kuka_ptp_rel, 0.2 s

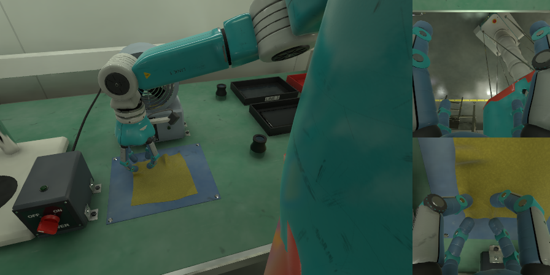R joints 32 44 -49 78 -124 75 120, 449 -335 31, 1 1 -100, -5 100 1, 32, tips 0 -23 123, 23 0 123, 0 23 123, -21 0 123. L joints 113 24 -64 85 -66 101 -1, 353 -33 531, 0 0 -100, 0 -100 0, 126, tips 0 73 123, 73 0 123, 0 -73 123, -73 0 123. Torso joints 601. Camera 119 -75 408, 39 -68 -62, -87 -50 0

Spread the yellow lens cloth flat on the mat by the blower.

R: PTP_REL {A1 0.46, A2 -0.75, A3 -0.13, A4 -1.78, A5 0.04, A6 -0.50, A7 -0.83}
R: GRIP(23.0)
R: SET_thumb({thumb_x 0.0, thumb_y 3.0, thumb_z 0.0})
R: SET_index({index_x -2.7, index_y 0.0, index_z 0.0})
R: SET_middle({middle_x 0.0, middle_y -3.7, middle_z 0.0})
R: SET_ring({ring_x 1.7, ring_y 0.0, ring_z 0.1})
